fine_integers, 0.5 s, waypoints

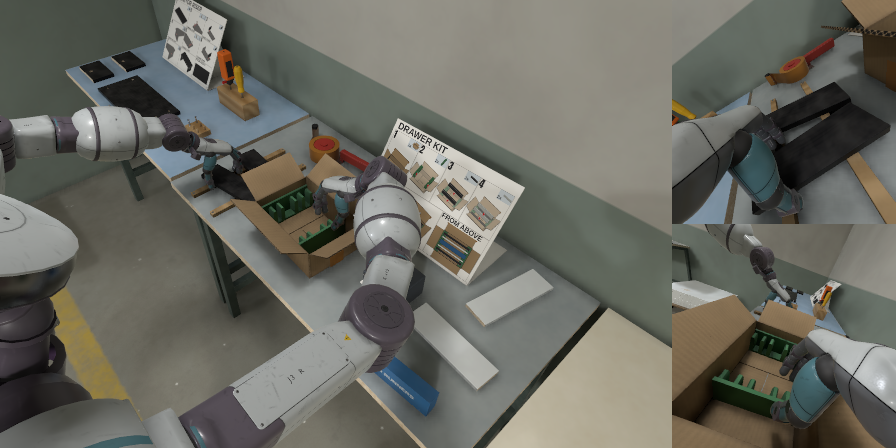R 799 242 98, -23 13 -96, 10 99 11, 47, tips 21 24 153, 30 92 154, 6 91 154. L 709 667 33, 2 -2 -100, -99 -12 -2, 88, tips 22 -4 153, 30 -113 155, 6 -112 155. Base. Camera 204 -479 1009, 46 53 -71, 75 -66 0
79870,24191,9811,-1206,-28923,-1743,4677,2083,2424,15289,2999,9161,15433,560,9122,15417,70880,66736,3347,23531,-20809,500,8841,2162,-366,15297,2959,-11265,15456,615,-11229,15458,0,0,0

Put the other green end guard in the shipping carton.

79024,25563,10739,-6473,-29459,-811,4668,2096,2434,15291,2994,9156,15430,563,9130,15413,70804,66668,2937,23414,-20746,379,8854,2124,-298,15354,2968,-11286,15462,644,-11142,15522,0,14,0
